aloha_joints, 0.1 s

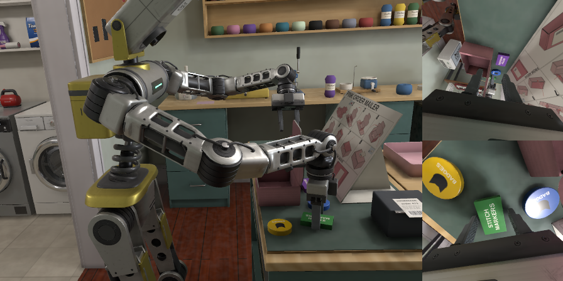R joints 63 18 -66 61 61 -89 54, 549 -135 885, 0 0 -100, 29 96 0, 66. L joints 63 49 -52 82 101 -87 -59, 507 215 1038, 2 -58 -82, 100 5 -1, 43. Torso joints 479. Base. Camera 385 -996 1375, -12 95 -30, 99 11 -5
[1.092, 0.856, -0.902, 1.437, 1.759, -1.510, -1.038, 0.39, 1.095, 0.313, -1.159, 1.060, 1.056, -1.557, 0.946, 0.60, 0.479, 0.000, 0.000, 0.000]

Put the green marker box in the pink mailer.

[1.092, 0.856, -0.902, 1.437, 1.759, -1.510, -1.038, 0.39, 1.095, 0.313, -1.159, 1.059, 1.056, -1.557, 0.945, 0.57, 0.479, 0.000, 0.000, 0.000]
